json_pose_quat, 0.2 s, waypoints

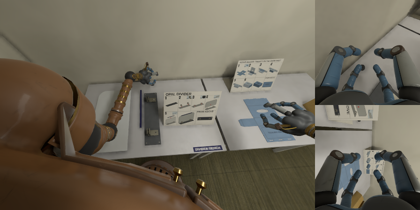R 665 -400 352, 71 41 -57, 71 -41 58, 65, tips 0 -42 179, 42 0 178, 0 42 179, -42 0 179. L 805 417 154, 79 -24 -56, 18 -78 60, 62, tips 0 41 179, 40 0 179, 0 -40 179, -40 0 179. Base. Head 26 57. Camera 98 29 922, 48 24 -84, 44 -90 0
{"right": {"position": [0.665, -0.400, 0.352], "rotation": [0.059, 0.703, 0.540, 0.458], "gripper": 0.065, "thumb": [0.000, -0.042, 0.179], "index": [0.042, 0.000, 0.178], "middle": [0.000, 0.042, 0.179], "ring": [-0.042, 0.000, 0.179]}, "left": {"position": [0.805, 0.417, 0.154], "rotation": [0.245, 0.855, 0.221, 0.401], "gripper": 0.062, "thumb": [0.000, 0.041, 0.179], "index": [0.040, 0.000, 0.179], "middle": [0.000, -0.040, 0.179], "ring": [-0.040, 0.000, 0.179]}, "base": [0.000, 0.000, 0.000], "head": [0.451, 1.002]}

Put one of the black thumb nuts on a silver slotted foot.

{"left": {"position": [0.799, 0.428, 0.137], "rotation": [0.233, 0.861, 0.225, 0.392], "thumb": [0.000, 0.040, 0.179], "index": [0.041, 0.000, 0.179], "middle": [0.000, -0.041, 0.179], "ring": [-0.041, 0.000, 0.179]}}
